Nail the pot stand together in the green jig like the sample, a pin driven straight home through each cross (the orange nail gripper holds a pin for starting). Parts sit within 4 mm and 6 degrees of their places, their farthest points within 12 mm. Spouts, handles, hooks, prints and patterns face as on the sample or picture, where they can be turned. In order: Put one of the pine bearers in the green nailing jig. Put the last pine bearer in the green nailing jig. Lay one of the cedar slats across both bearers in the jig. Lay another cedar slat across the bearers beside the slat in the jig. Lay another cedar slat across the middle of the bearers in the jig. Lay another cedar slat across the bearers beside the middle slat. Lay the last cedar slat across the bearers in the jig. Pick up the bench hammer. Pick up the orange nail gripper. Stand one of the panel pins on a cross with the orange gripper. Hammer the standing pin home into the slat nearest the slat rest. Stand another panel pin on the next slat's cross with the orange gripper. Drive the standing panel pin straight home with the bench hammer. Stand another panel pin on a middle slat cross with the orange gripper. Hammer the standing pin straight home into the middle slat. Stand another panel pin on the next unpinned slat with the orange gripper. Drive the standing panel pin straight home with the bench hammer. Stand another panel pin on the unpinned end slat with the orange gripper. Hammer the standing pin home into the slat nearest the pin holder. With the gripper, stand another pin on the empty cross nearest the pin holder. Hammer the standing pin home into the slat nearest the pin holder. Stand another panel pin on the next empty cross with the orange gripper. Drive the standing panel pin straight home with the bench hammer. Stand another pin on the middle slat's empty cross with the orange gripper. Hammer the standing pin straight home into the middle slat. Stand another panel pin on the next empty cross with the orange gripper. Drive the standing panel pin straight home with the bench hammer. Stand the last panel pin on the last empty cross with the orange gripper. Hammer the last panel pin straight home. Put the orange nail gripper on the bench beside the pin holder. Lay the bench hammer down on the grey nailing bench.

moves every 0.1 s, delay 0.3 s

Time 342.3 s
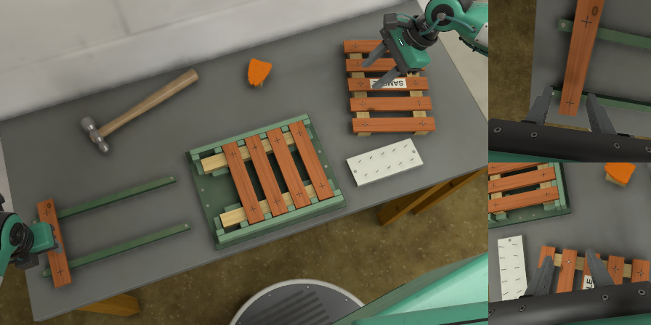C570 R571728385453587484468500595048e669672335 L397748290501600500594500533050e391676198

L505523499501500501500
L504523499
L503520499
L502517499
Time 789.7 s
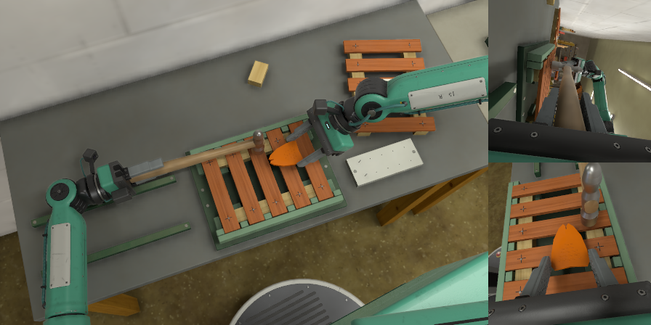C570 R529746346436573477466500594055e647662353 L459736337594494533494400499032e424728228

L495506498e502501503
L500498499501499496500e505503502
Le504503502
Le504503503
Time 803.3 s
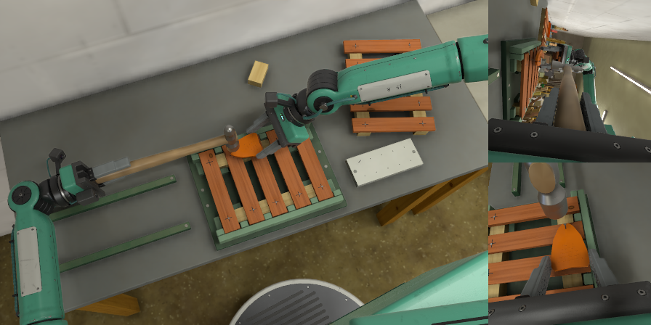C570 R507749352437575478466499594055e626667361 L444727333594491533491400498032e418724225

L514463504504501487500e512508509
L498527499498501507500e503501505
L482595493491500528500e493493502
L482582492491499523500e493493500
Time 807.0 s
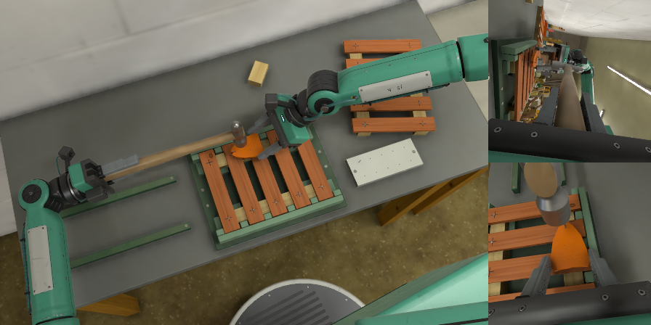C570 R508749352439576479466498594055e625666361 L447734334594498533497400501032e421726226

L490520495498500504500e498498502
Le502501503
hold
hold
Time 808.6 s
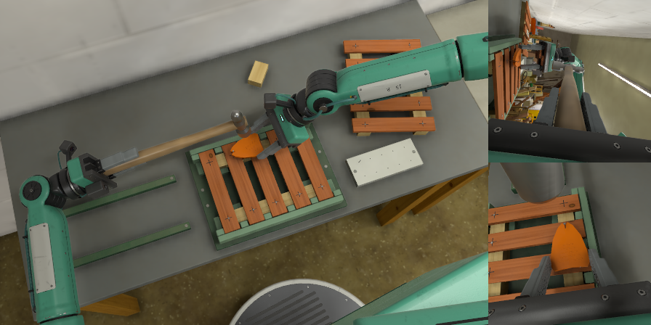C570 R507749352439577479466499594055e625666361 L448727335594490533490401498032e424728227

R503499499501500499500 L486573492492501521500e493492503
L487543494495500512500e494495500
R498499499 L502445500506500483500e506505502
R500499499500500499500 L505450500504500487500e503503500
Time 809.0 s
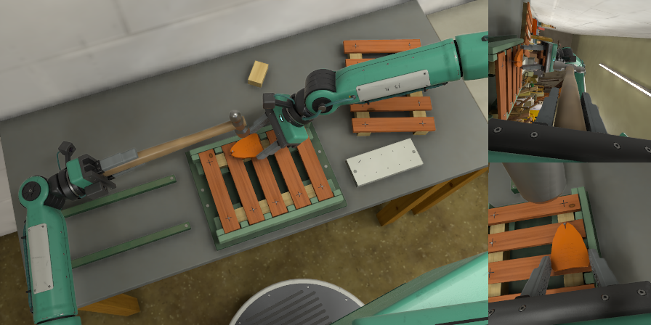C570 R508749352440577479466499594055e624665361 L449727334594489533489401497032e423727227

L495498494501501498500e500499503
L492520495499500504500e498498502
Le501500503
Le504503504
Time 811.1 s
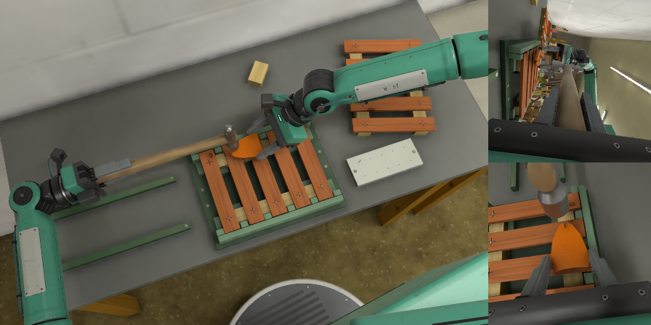C570 R507749352442578479465499594055e623665362 L444727333594491533492400498032e420725226

L509477501503500491500
L516458504505500485500
L519450504506501483500
L514466503504501488500
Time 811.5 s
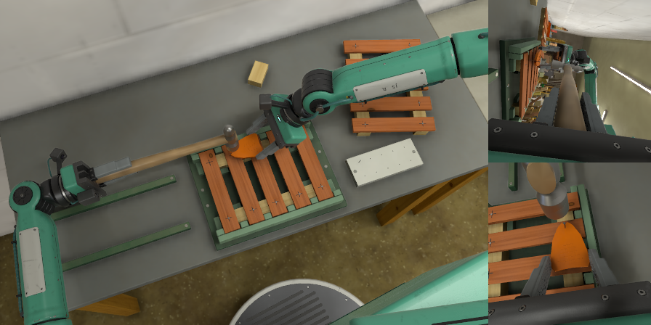C570 R507749352443579480466499594055e622664362 L444727333594491533491400498032e420725226

L495546498496500513500
L479608492489500531500
L493528496497500507500e493495499
L515414504510500473500e509507504
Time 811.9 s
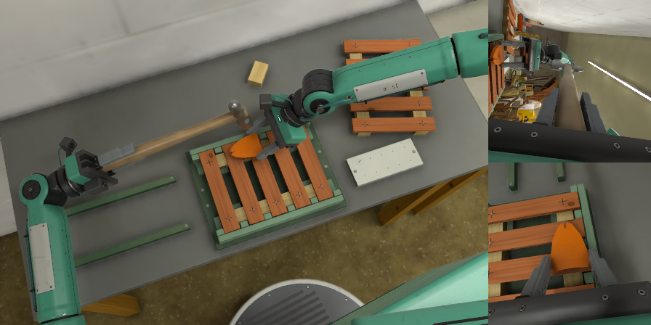C570 R507749352443579480466499594055e622664362 L451712335592475531476403492032e424729227

L507470500503500493500e500500501
L485573491492501520500e493492502
R499500499500500499500 L487544494494500512500e494495500
L503446501506500484500e506504502
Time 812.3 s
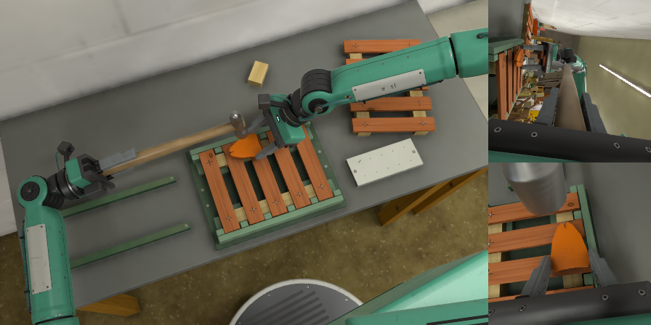C570 R507749352443579480466499594055e622664362 L450715335592478532479402493032e422727226

L506452500505500488500e503502500
L494498494501501498500e500499502
L491519495498500504500e498498502
Le501500503
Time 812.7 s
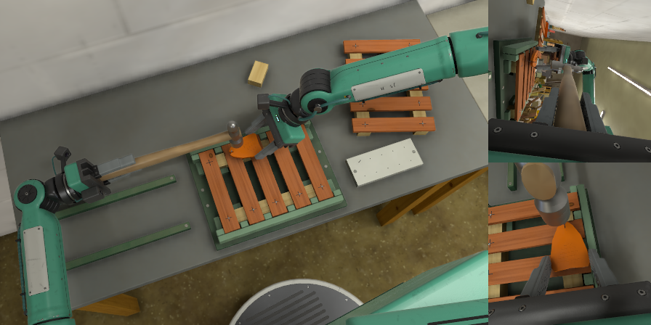C570 R506749352443580480466500594055e622664362 L447722334593486533486401496032e421726226

Le504503504
hold
hold
hold
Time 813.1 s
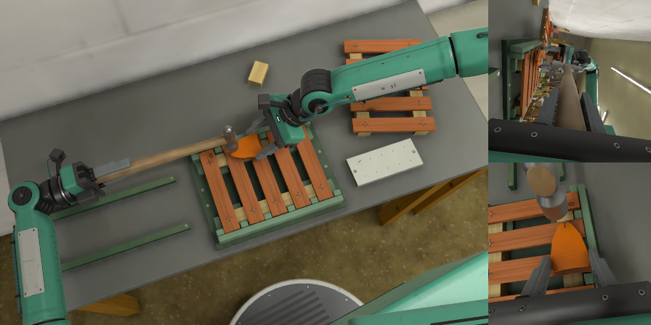C570 R507749352443580480466500594055e622664362 L444727333594492533492400499032e420725225

hold
L509478501503500491500
L516459504505500486500
L518450504506501483500
L513467503504501488500
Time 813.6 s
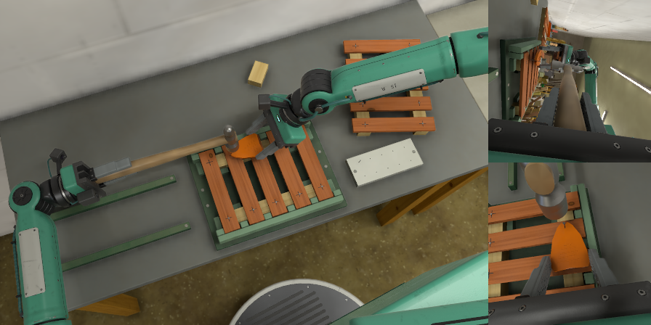C570 R507749352443580480466500594055e622664362 L444727333594492533492400499032e420726225

L495546498496500513500
L480609493489500532500
R499499499500500499500 L493529496497500507500e494494500
L514415503510500473500e509507503
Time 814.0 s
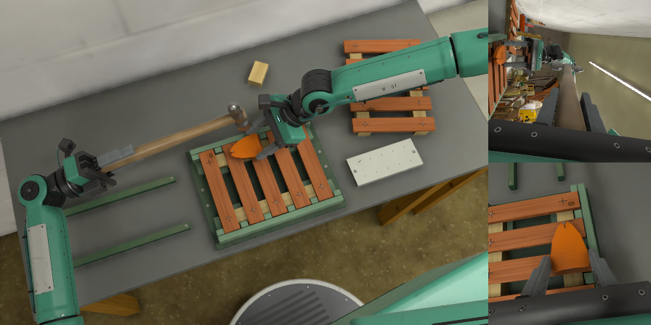C570 R507749352443580480466500594055e622664362 L450711335591473531474404493032e424729227

L506471500503500495500e500499501
L486574491493501521500e493492502
R500500499500500499500 L488543494495500511500e495495500
L503446501506500482500e507505503
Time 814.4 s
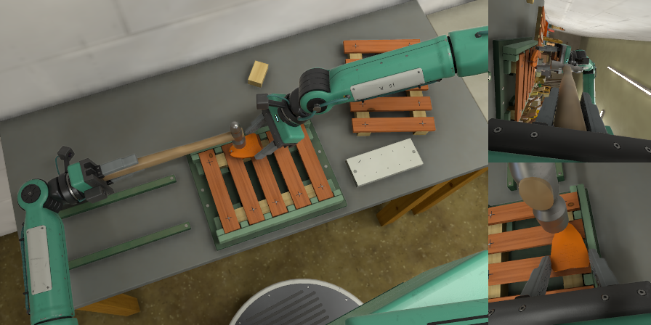C570 R506749352444580480466500594055e622663362 L449720335593483533483402495032e422727226

L505450500505500488500e503502501
R500499499500500500500 L494497494501501498500e500499502
R499499499 L490520495498500504500e498498502
Le501500503
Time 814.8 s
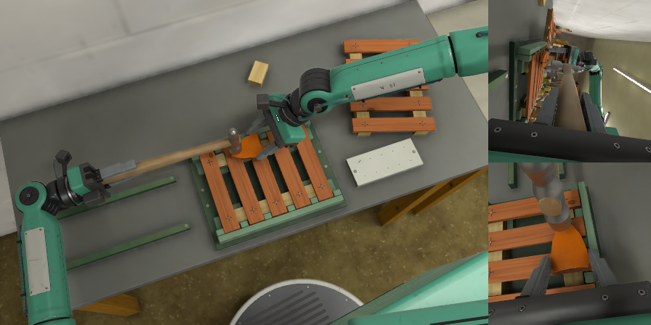C570 R507749352445581479466501594055e621663362 L447726334594490533490401498032e421726226

Le504503504
hold
L503494499501500496500
L509479501503500491500
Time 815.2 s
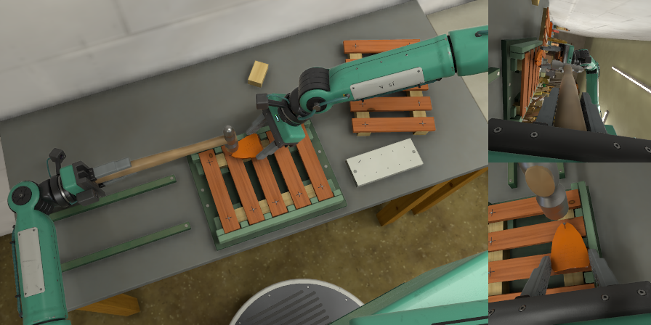C570 R507749352446581479465501594055e621663362 L444727333594492533493400498032e420725225

L517462503505500485500
L519452504506500483500
L514465503505501488500
L494545497496501512500
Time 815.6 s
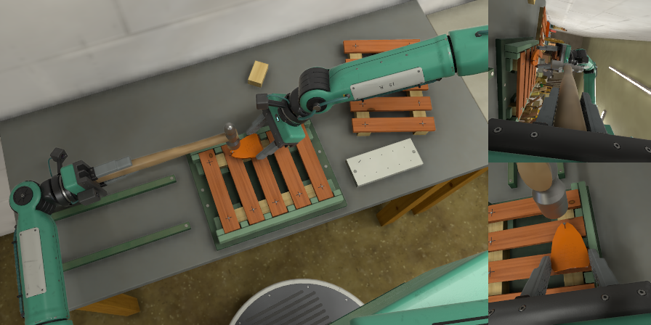C570 R507749352446581479465501594055e621663362 L446724333594488533488401497032e421726225

L479608492489500531500e485486500
L493527496497499507500e494495499
L514415504510500473500e512509505
R500500499 L507475501503501494500e502501503
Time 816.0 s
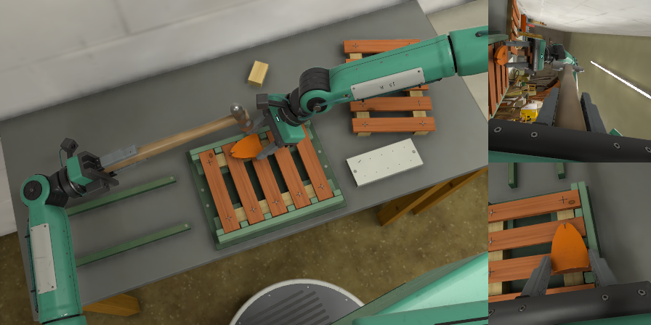C570 R507749352445581479465501594055e621663363 L450719334593482532482402495032e424729227

L485574492492501521500e493493503
R499501499 L493525496497500506500
R499500499 L513416504510500474500
R500500499 L508474501503500494500e501500502
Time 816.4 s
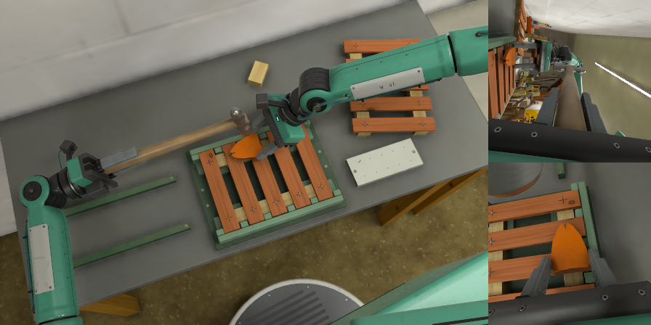C570 R507749352445581479466501594055e621663363 L450720335593482532483402494032e423728227

L486575492492500521500e489489501
R498501499 L493525496497500506500e496497500
L513415504510500473500e513510505
R499500498 L508474501503500493500e503502502
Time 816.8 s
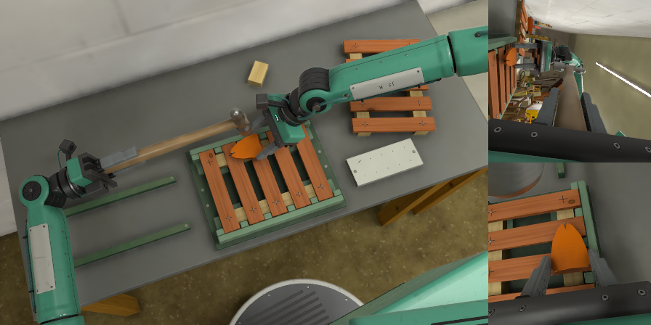C570 R507749352445581479465501594055e621663362 L450720335593483532484401494032e423728227

R499500498 L486575492492501521500e493493503
R498501499 L493524496497500505500e499499501
R498500499500500500500 L512415504510500473500e514510505
R499500498 L506475500503500494500e503502502
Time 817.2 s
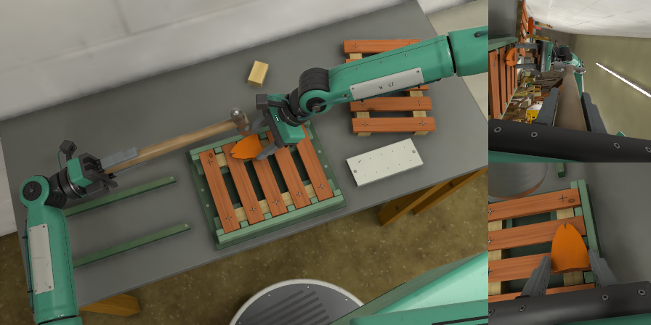C570 R507750352446581479465501594055e620663363 L450721335593483532484401495032e423728226

L486576492492501521500e493493504
L493525496497500505500e498499501
R498500499 L513414504510500473500e514511505
L507470500504500492500e504503502
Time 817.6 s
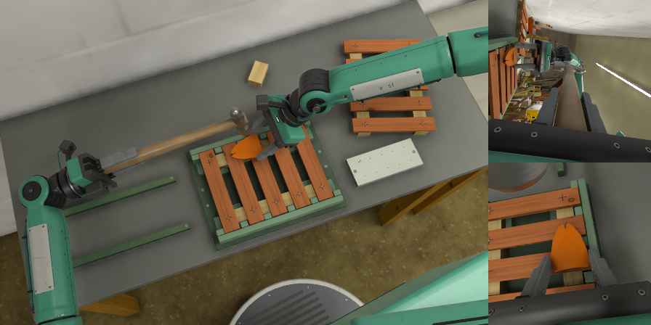C570 R507750352445581480466500594055e620664362 L449729334594491533491400498032e421726226

L485574491493501520500e494493503
R497501498 L487544494495500512500e495495500
L503446500506500483500e506504502
R498499498 L506452499504500487500e504503501
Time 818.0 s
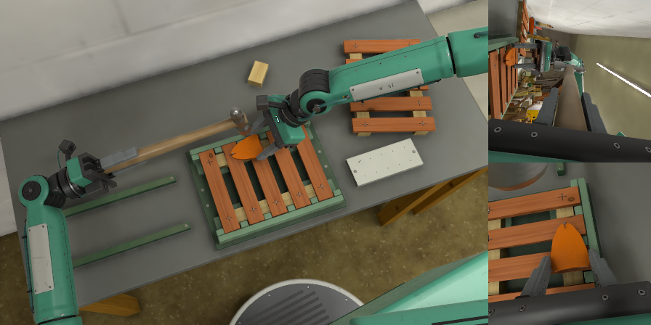C570 R507751352445581479466501594055e620664363 L450721335593483532484401495032e423728226

L494500494501501498500e500500503
L490520496499500504500e498498503
L495507498e502501504
Le504502504
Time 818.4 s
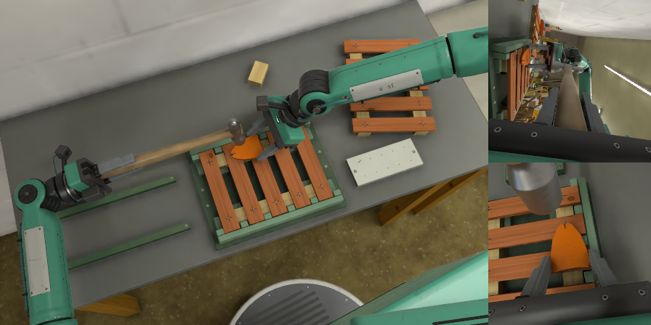C570 R507751352446581480466501594055e620664362 L447723334594487533487401497032e422727225

Le504503504
L500497499
hold
R498499498501501501500
